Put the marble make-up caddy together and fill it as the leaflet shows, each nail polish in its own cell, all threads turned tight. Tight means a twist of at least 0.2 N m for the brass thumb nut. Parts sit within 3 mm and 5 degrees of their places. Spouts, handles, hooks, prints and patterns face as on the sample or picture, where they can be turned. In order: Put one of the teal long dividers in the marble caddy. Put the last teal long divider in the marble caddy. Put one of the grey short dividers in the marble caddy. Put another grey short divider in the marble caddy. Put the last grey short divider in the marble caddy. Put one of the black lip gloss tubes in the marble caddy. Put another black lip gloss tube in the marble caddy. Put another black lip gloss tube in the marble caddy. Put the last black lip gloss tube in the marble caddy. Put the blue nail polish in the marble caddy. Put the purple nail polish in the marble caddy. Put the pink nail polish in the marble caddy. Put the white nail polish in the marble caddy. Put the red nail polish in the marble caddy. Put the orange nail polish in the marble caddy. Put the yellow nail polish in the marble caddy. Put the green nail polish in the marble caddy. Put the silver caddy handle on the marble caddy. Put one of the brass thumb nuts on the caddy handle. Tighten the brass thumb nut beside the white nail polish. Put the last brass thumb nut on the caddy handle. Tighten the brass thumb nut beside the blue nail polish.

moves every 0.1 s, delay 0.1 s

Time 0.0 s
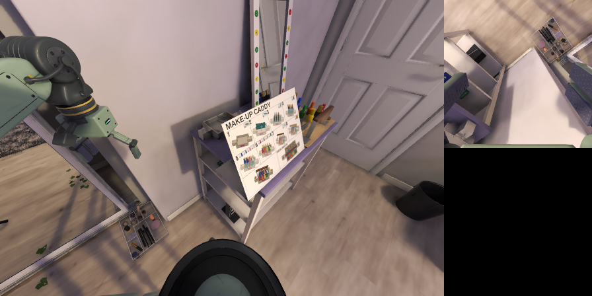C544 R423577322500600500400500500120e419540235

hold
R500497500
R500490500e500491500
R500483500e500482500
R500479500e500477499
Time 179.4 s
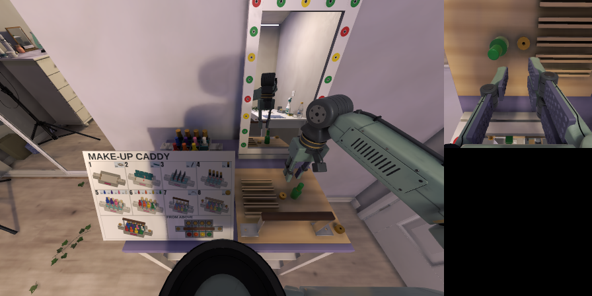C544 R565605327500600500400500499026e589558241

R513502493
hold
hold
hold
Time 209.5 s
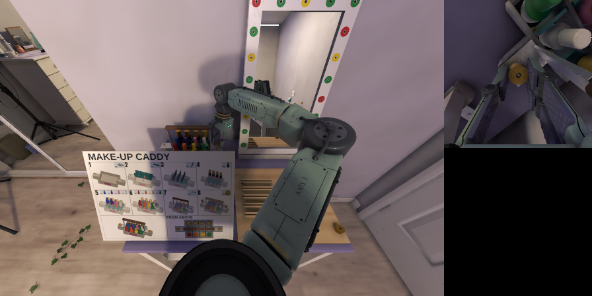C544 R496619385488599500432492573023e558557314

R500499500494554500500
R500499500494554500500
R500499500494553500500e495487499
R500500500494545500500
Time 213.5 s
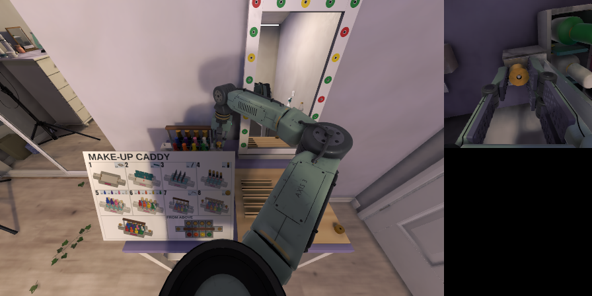C544 R496620385490599500403490524024e559560314

R500500501494559501500
R500500501495559501500e499487497
R500500501494560500500
R501500501494559500500e497487498
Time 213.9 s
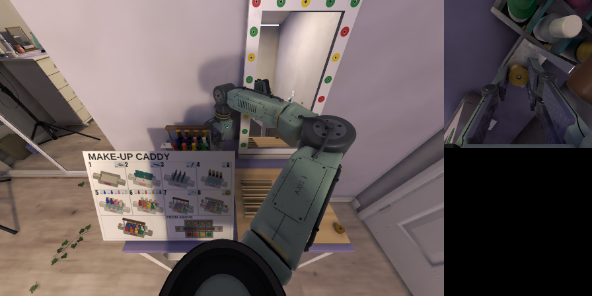C544 R496620385489599500452495588023e558555314

R501500501494559500500e496485497
R501499501494557500500
R501499501494550500500e495487499
R501499501495538500500
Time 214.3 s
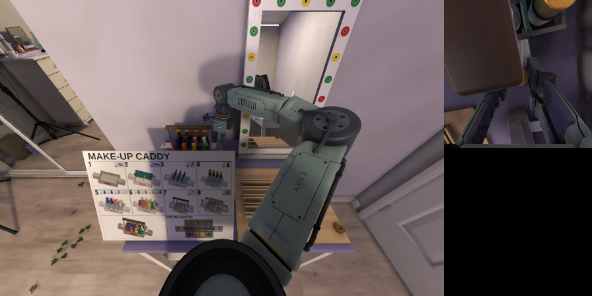C544 R496620385489599500530503595023e557549313

R501499501497522500500
R501499501498509500500
hold
hold
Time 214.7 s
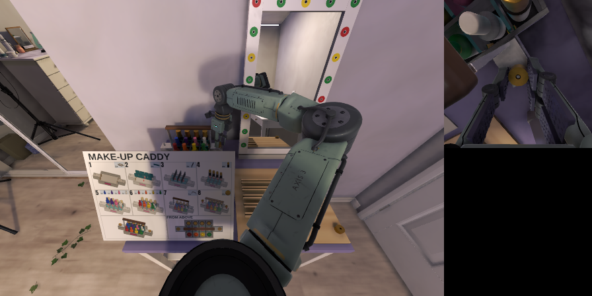C544 R496620385489599500555506583023e555547313

R501499501501486500510
R501499501503470500506e503508501
R501500500504455501500
R500501500505447501500e504513502
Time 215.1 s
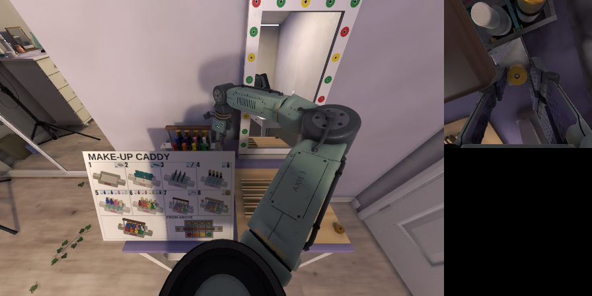C544 R496619385489599500531503595029e556548313

R500501500506443500500
R500500500507442500500e503512502
R500500499506441500500
R500500500506442500500e502511502
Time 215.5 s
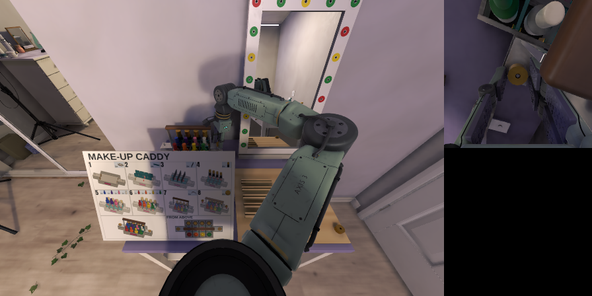C544 R496620385489599500454495589029e558554314

R500500500507441500500
R500500500507441500500
R500500500506441500500e501511502
R499500500506441500500
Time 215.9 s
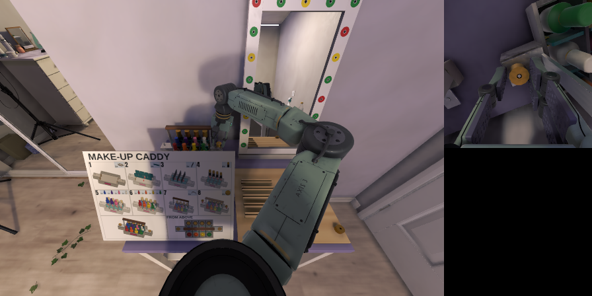C544 R496620385489599500404489526029e559560314

R500500500507442500500e501508501
R500501500507443500500
R500500500506451500500
R499500500504461500500e500505501
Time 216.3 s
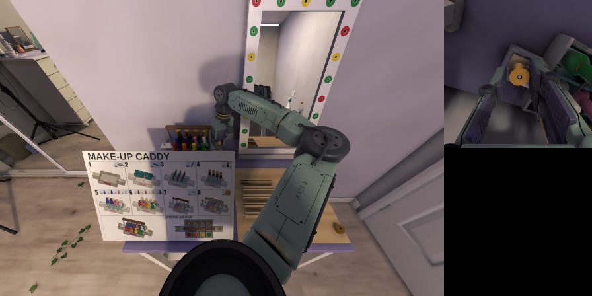C544 R496619385489599500415490448029e559563315

R500500500502477500500
R500500500501491500500
hold
hold
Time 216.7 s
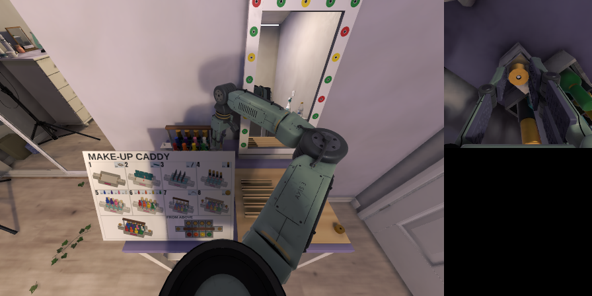C544 R496620385489599500433492426029e559565315

R500500500498514500487
R500500500497529500500
R500500500495544500500e499491499
R501500500494553500500
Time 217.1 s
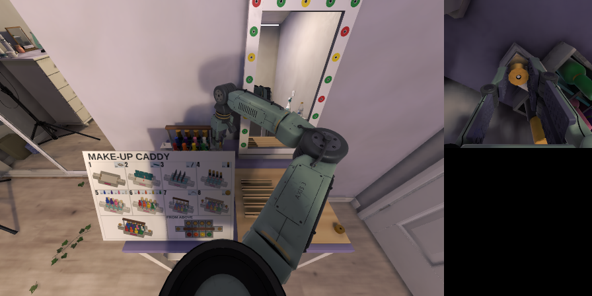C544 R496620385489599500416490446025e559565315

R500500500493558500500
R500500500493558500500e498488499
R500500500493558500490
R500499500494559500500
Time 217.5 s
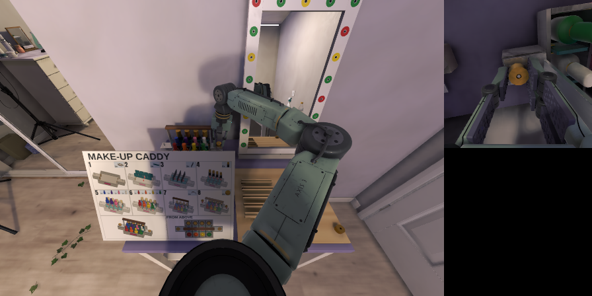C544 R496620385489599500403490524024e559561315

R500499500494558500500e499488497
R500499500494559501500
R500499500494559501500e498486497
R500499500494559500500
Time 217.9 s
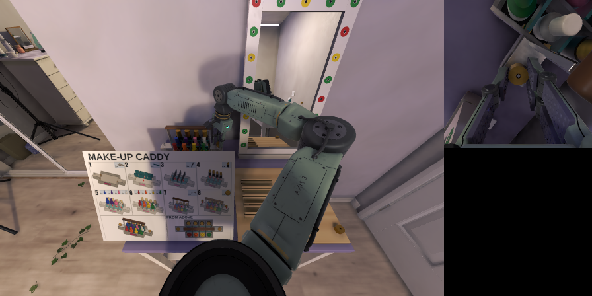C544 R496620385489599500451495587023e558556314

R500499500493559500500e495484498
R500499500493558500500
R500500501494550500500
R500500501495540500500e495490500
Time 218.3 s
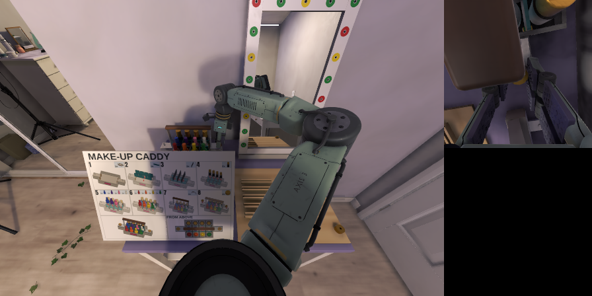C544 R496620385489599500529503596023e557550313

R500500501497523500500
hold
hold
R500500501499500501500
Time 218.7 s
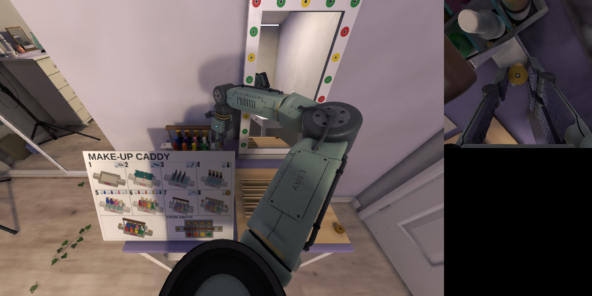C544 R496620385490599500555505584023e555547313

R500500501500498501510
R500500501501486501507
R500500501502471501500
R500500500504457500500e503511502
R500500500506447500500
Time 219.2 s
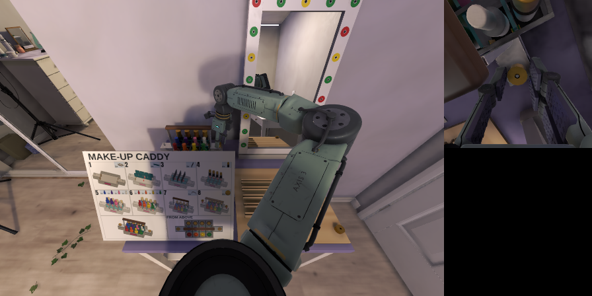C544 R496620385489599500538504592030e556549313

R500500500506443500500e504513502
R500501500506442500500
R500500500506442500500e503511501
R500500500507440500500
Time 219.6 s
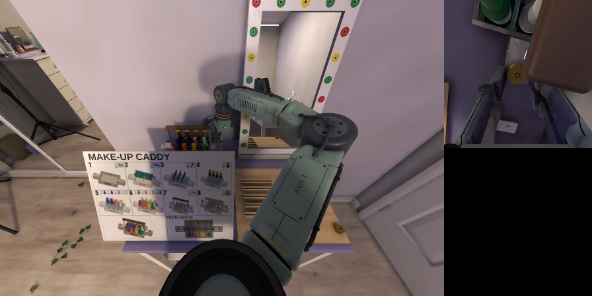C544 R496620385489599500464496593030e558555314

R500500500507441500500e502512502
R500501500506442500500
R500500500506441500500e501510502
R499500500507441500500
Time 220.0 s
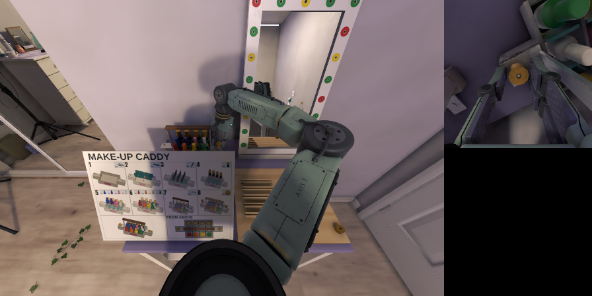C544 R496620385489599500407490536030e559560314

R500500500507441500500e501509501
R500500500506444500500
R500500500505451500500e500506501
R499500500505461500500
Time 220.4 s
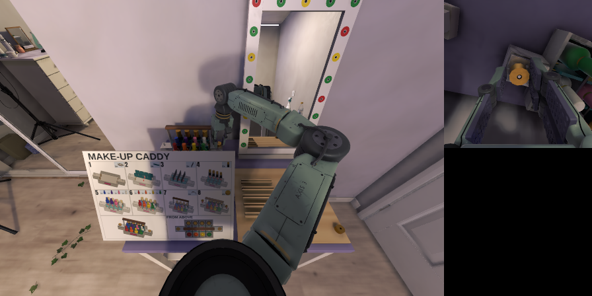C544 R496619385489599500411490456030e559564315

R500500500503477500500
hold
hold
hold
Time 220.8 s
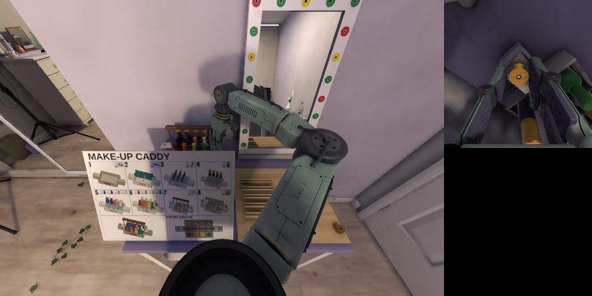C544 R496619385489599500432492427030e559565315

R500500500498514500486
R500500500497529500500e500494499
R500500500495543500500
R500500499494553500500e499490499
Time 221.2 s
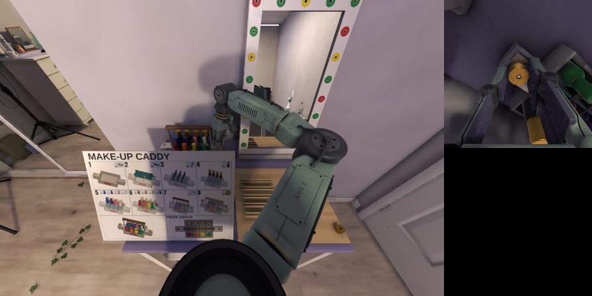C544 R496620385489599500420491440025e559565315

R500500500493557500500
R500500500493558500500e499489498
R500500500493559500490
R500500500494559500500e498486498
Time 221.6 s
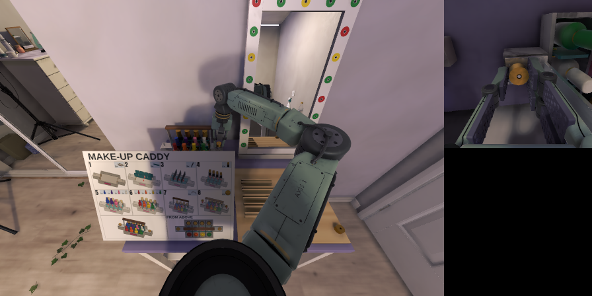C544 R496620385489599499401490514024e559561315

R500500500494558501500
R500500500494558501500e499488497
R500499501494558500500
R500499501494558500500e497487498
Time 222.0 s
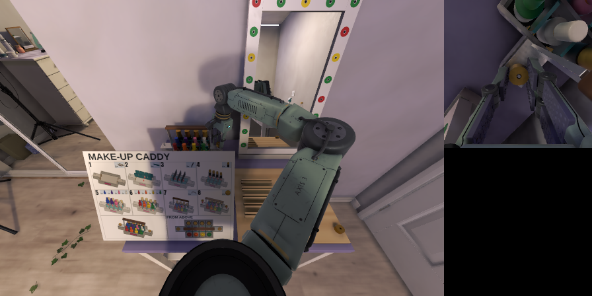C544 R496620385489599499444494582023e558556314

R500499501494559500500
R500499501494557500500e495484498
R500499501494550500500
R500499501495539500500
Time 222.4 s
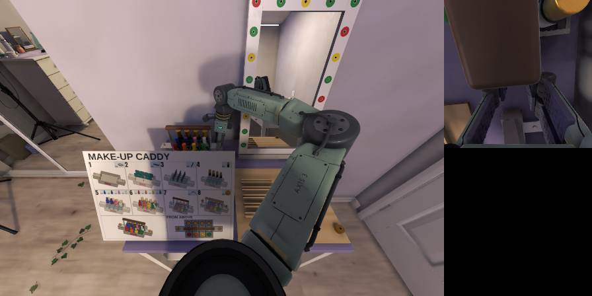C544 R496620385489599500521502598023e557550313

R501499501497522500500
hold
R501499501499502501500
hold
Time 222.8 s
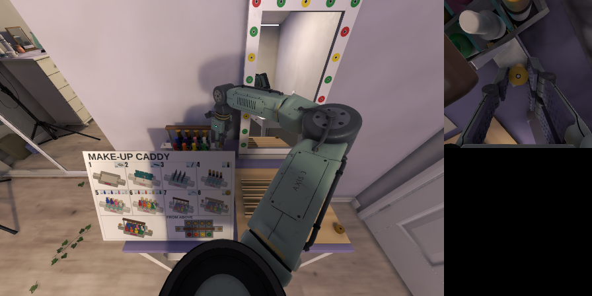C544 R496620385489599500554505584023e556548313

hold
R501499501501486500510e500502501
R501499501503470500506
R500500501504456500500e503511502
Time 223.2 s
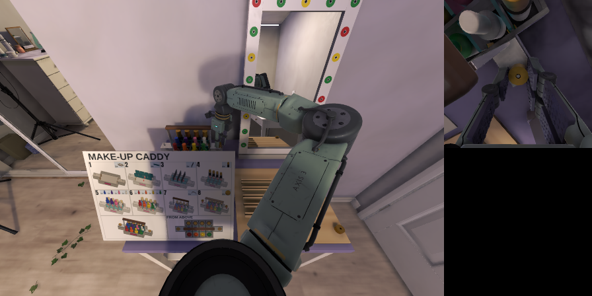C544 R496620385489599500550505586025e556548313

R500501500505447501500
R500500500506442500500e504514502
R500500500506441500500
R500500500506443500500e503511501
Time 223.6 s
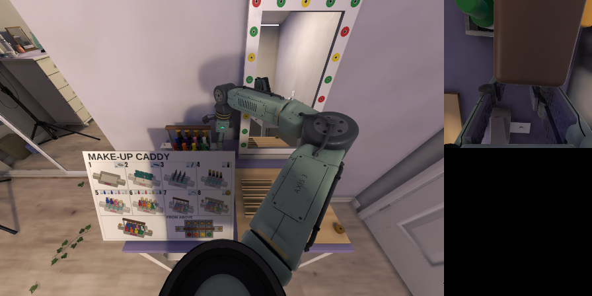C544 R496620385489599500482498598029e558553313

R500501500506442500500
R500500500507442500500e503512501
R499500500507442500500
R500500500506442500500e502511501
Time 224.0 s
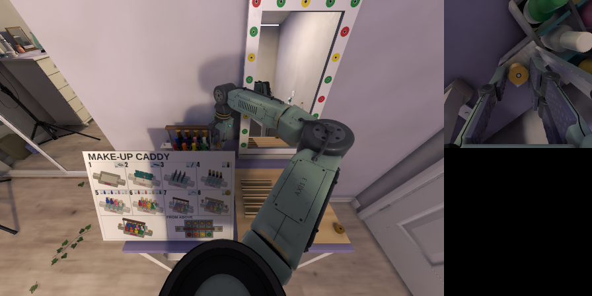C544 R496620385489599500417491555029e559558314

R500500500506441500500
R500500500506442500500e501509501
R500501500507443500500
R500500500506450500500e500505501
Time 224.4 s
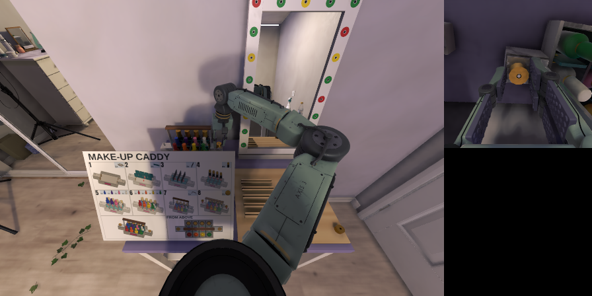C544 R496620385489599500404489476029e559563315

R500500500504461500500
R500500500502478500500
R500500500501491500500
R500500500
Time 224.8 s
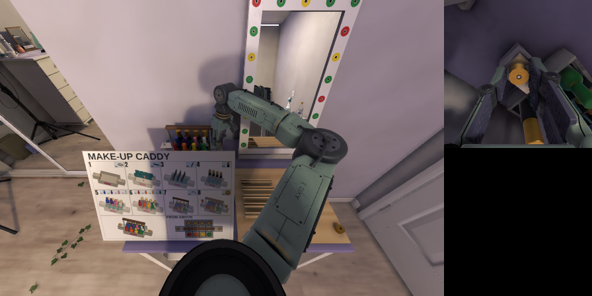C544 R496619385489599500431492428029e559565315

hold
R500500500500503500487
R500500500499514500500
R500500500497528500500e500494499
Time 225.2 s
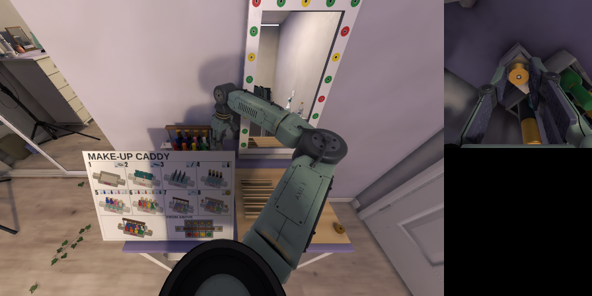C544 R496619385489599500431492428029e559565315

R500500500495543500500
R500500500494552500500e499490499
R500500500493556500500
R500500500493558501490e498489499
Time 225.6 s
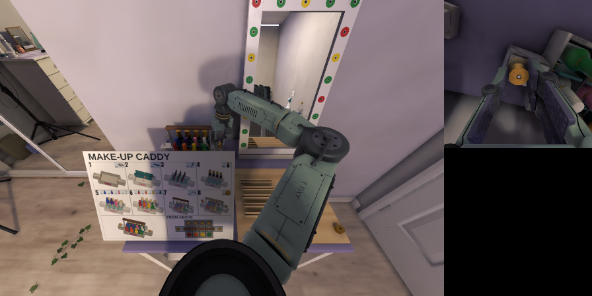C544 R496620385489599500404490474024e559563315

R500500501494558501500
R500500501494558501500e499489498
R500500501494559501500
R500500501494558501500e498488498
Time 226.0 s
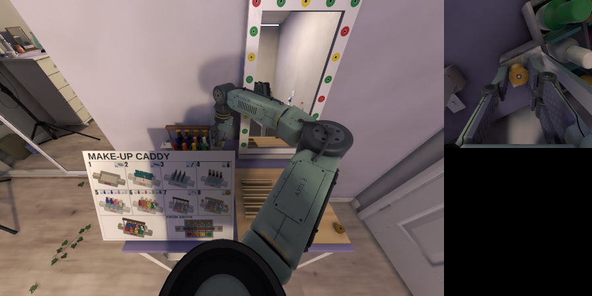C544 R496620385490599500415491553024e558558314

R500500501494558500500
R500500501494558500500e497486498
R501500501494558500500
R501500501494557500500e496485498
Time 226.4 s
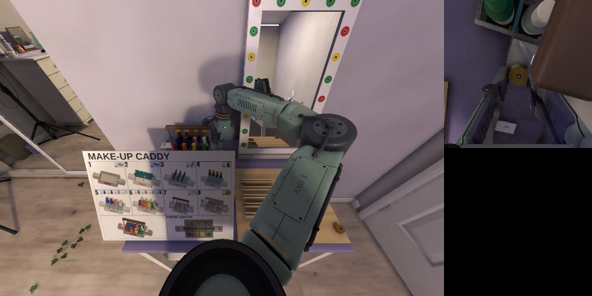C544 R496620385489599500481498598023e557553314

R501499501494550500500
R501499501495539500500
R501499501497522500500
R501499501498509500500
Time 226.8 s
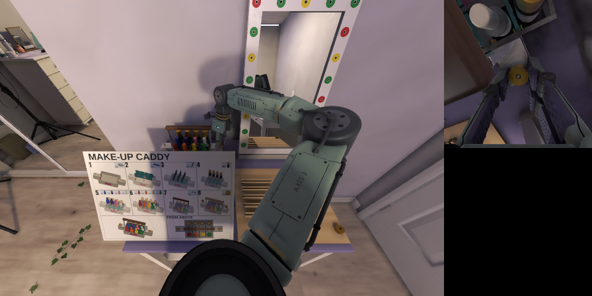C544 R496620385489599500547505588023e556549313

R501499501499502500500
hold
hold
R501499501501486500510e500503501
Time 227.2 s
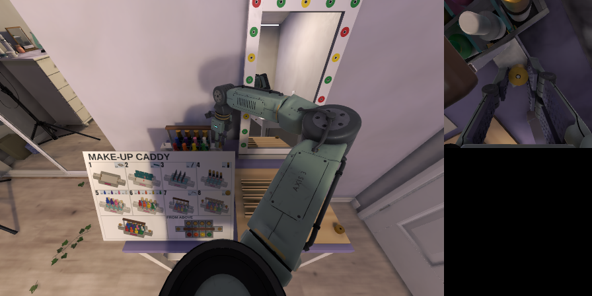C544 R496620385489599500555506584023e556548313

R501499501503471500506
R501500500504457500500e503511502
R500500500505448501500
R500500500506444500500e504513502
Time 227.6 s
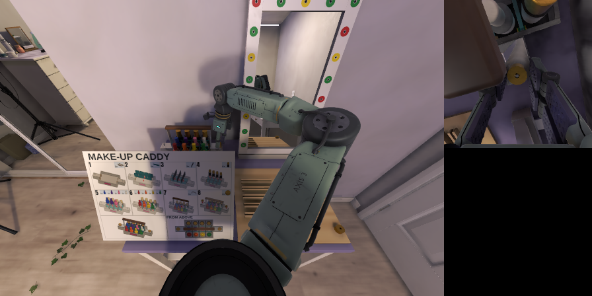C544 R496620385489599500522502597029e557551313

R500500500506442500500
R500500500506443500500e502511502
R500501500506442500500
R500500500507442500500e502510501
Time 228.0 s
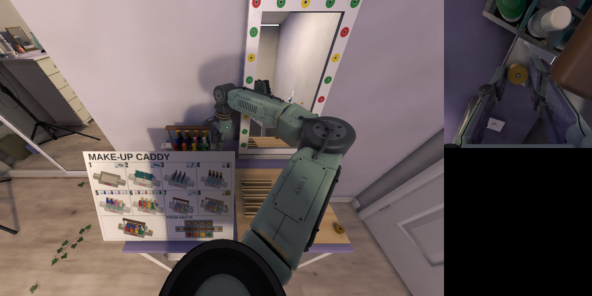C544 R496620385489599499446494584029e558556314

R500500500507442500500
R500500500506443500500e501511502
R500501500506443500500
R499500500506442500500e501509501
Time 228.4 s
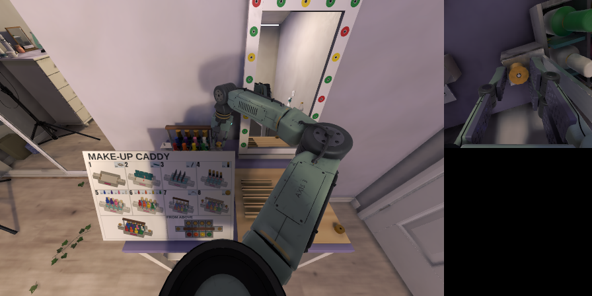C544 R496619385489599500402489519029e559561315

R500500500506444500500
R500500500506452500500e500505501
R500501500505462500500
R500500500503478500500
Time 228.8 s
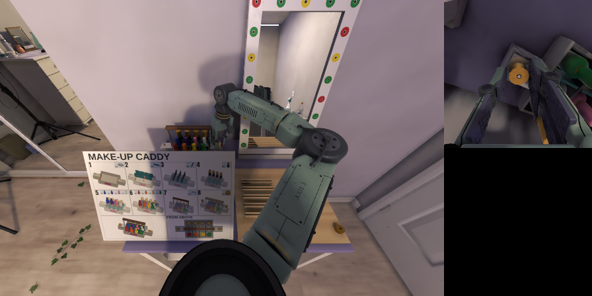C544 R496620385489599500417490445029e559565315

R500499500501491500500
R500500500
hold
R500500500499503500487
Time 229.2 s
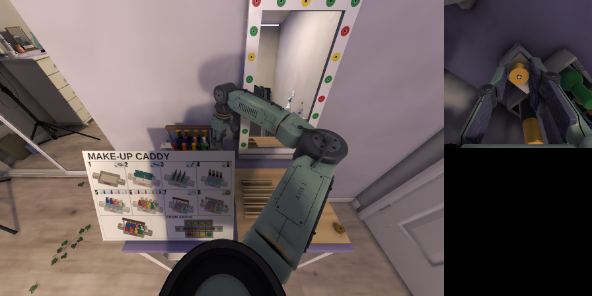C544 R496619385489599500430492429029e560565315

R500500500498514500500
R500500500497527500500e500494499
R500500500496542500500
R500500500494552500500e499490499
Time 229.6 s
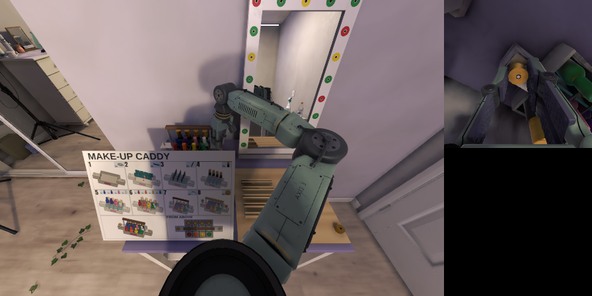C544 R496619385489599500418491443024e559565315

R500500500493557500500
R500500500493557500490e498489499
R500500500494557501500
R501500500494557501500e499489498
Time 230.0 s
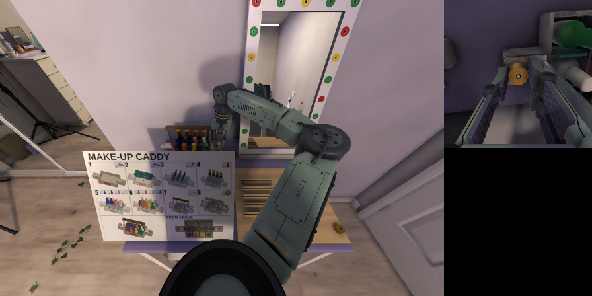C544 R496620385490599500402490517024e559561315

R501500500494558501500
R501500500493558501500e498488498
R500500500494557500500
R500500500494557500500e497486498
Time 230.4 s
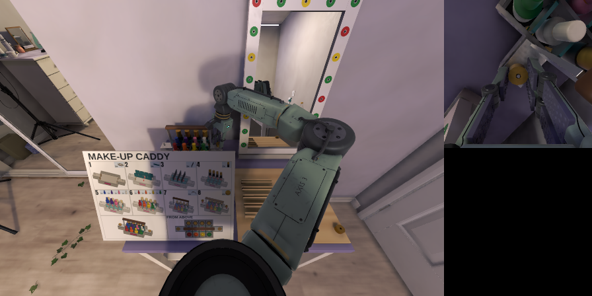C544 R496619385489599500444494583023e558556314

R500500500494559500500
R501500500493557500500e495485499
R501500500493549500500
R500499500494538500500
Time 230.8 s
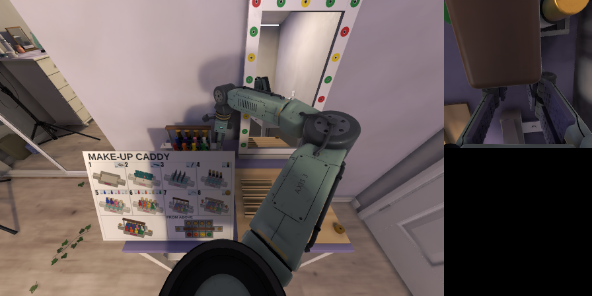C544 R496620385489599501521502598023e557551313

R500499500497523500500
R500499500498509500500
hold
hold
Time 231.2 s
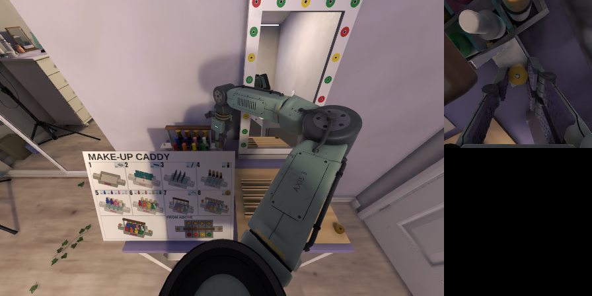C544 R496620385489599501554505584023e556549313

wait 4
R501498500
hold
hold
R500498500501487500510e500502501
R500498500502472500506
R500499500504458501500e503511502
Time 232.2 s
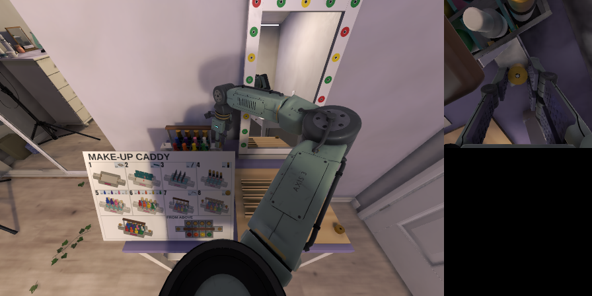C544 R496619385490599501544504590028e556549313

R500501500505449501500
R500501500506445500500e503513502
R500501500506443500500
R500500500506443500500e502511502
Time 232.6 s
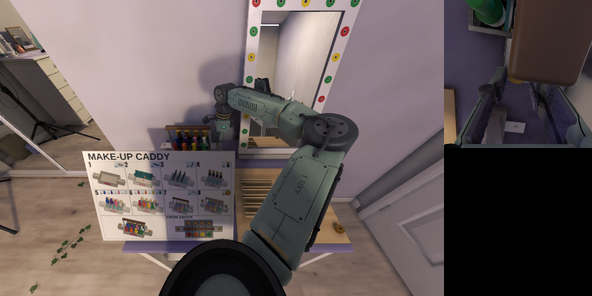C544 R496619385489599500475497597029e558554313

R500500500506443500500
R500500500507443500500e502511502
R500501500506444500500
R500500500506443500500e501508501
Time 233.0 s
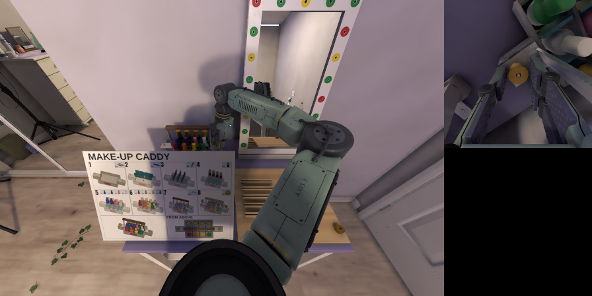C544 R496619385489599500413490549029e559559314

R499500500506444500500
R500500500507444500500
R500500500507445500500e501508501
R500500500505453500500
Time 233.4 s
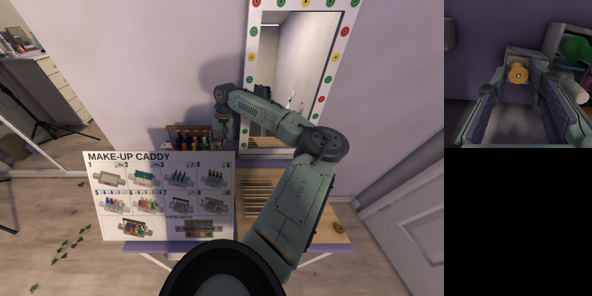C544 R496619385489599500405489471029e559563315

R500500500504463500500
R500500500502479500500
R500500500501492500500
hold
